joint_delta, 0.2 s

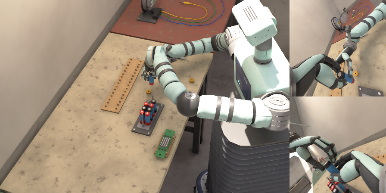R joints 0 48 1 115 132 -38 29, 441 -234 154, 8 100 0, 100 -8 1, 16, tips 12 25 104, 19 53 105, 4 54 105. L joints 104 10 -72 71 107 -65 24, 440 -230 187, 0 0 -100, -24 97 0, 30, tips 13 -18 105, 17 -60 105, 4 -61 105. Torso joints 247. Base. Camera 625 1115 1422, -8 -70 -71, -99 16 -5

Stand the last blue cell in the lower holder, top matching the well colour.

R500500500500500500500485t502520493i499487495m500493497 L500500500500500500500491t500494500i500505500m500505500 B500500500
